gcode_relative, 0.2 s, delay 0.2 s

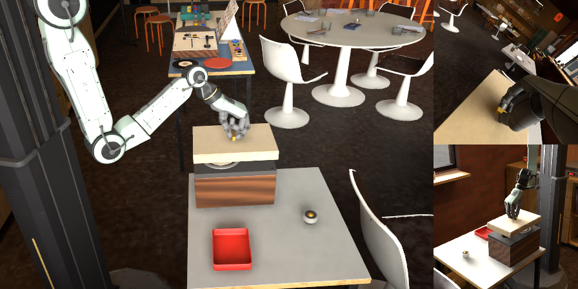R 436 308 262, 1 0 -100, 96 27 0, 5, tips 20 45 149, 32 70 149, 8 70 150, -13 52 67. Base. Camera 635 -794 942, -19 82 -54, 98 22 -2

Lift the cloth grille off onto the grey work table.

G91 G1 X26.1 Y-22.1 Z-0.7 A0.0 B0.0 C0.0 S0.5
M100 (thumb) -1.4 -7.1 4.1
M100 (index) 0.4 3.5 1.6
M100 (middle) -0.2 3.0 1.9
